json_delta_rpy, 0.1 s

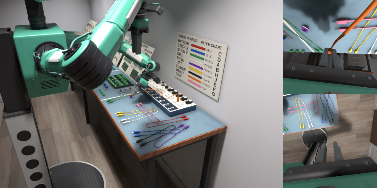R 373 -409 454, 0 1 -100, 0 -100 -1, 19. L 515 -51 81, -55 20 -81, -33 -94 -2, 10. Base. Camera 27 -1152 669, 40 80 -44, 90 -44 0

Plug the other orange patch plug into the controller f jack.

{"left": {"position": {"x": 9.8, "y": -3.0, "z": 11.1}, "rotation": {"roll": -1.6, "pitch": -6.8, "yaw": 1.9}, "grip": 0.00}}
